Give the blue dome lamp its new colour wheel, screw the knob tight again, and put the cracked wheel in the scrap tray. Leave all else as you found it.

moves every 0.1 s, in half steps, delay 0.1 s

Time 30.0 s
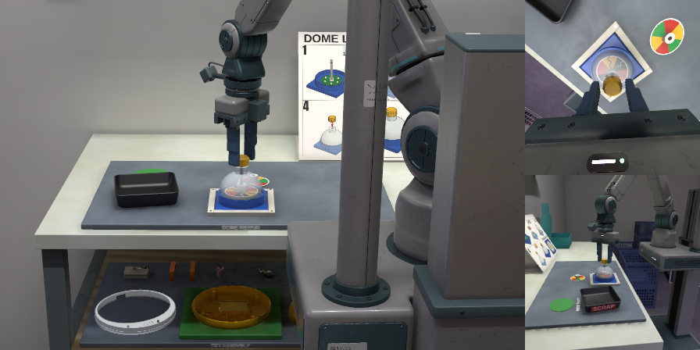C520 R493629637499600501558500581038e534512584

R500500500500500500462
hold
hold
hold
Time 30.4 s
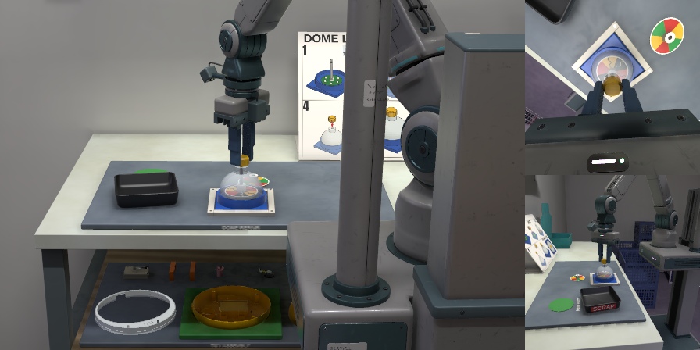C520 R493629637499600501558500581027e534512584

R502500500500494500500
R502500500500468500500
R500500500500438500500
R500498500500412498500
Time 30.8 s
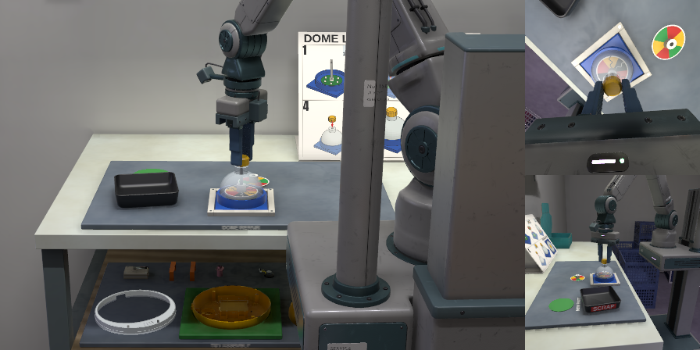C520 R493629637499600501537500593027e536512585

R500498500502396498500
R500500500500392500500
R502500500500390500500
R500500500500390500500
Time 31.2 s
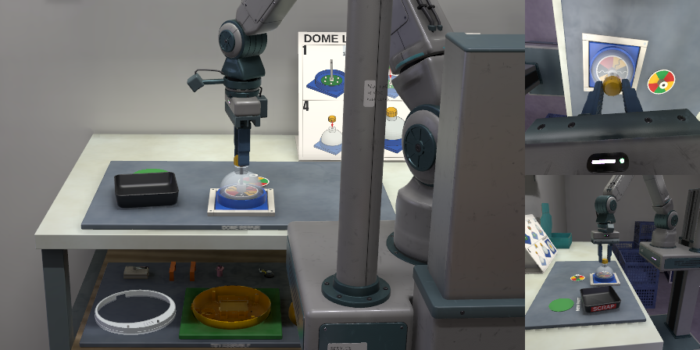C520 R493629637499600501449499586027e541513589

R500500498500390500500
R500500498500390500500
R500500498500390498500
R500500498500390500500
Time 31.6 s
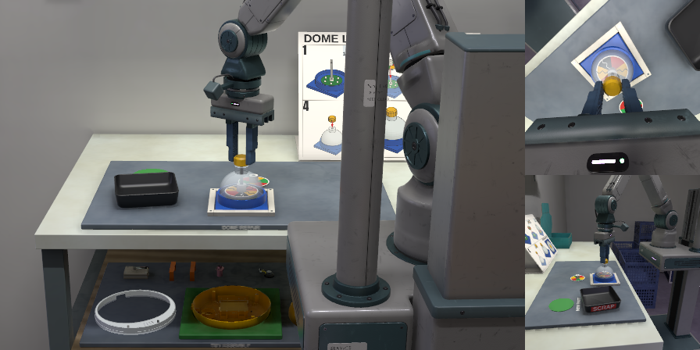C520 R493629637499600501402499521027e546514593

R502500500500390500500
R500500500500390500500e534514529
R500500500500390500500
R500500500500390500500
